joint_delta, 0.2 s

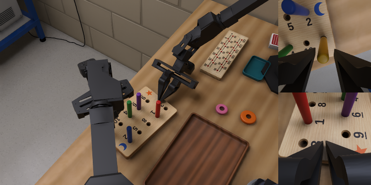R joints 34 21 115 75 37 64, 376 -116 30, 4 72 -69, 100 -3 3, 3. L joints 47 45 44 0 91 20, 438 65 99, 0 0 -100, 45 89 0, 25. Camera 132 341 771, 34 -48 -81, -82 -58 -1

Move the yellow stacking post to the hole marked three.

R500500500500500500501 L502500500498498262499
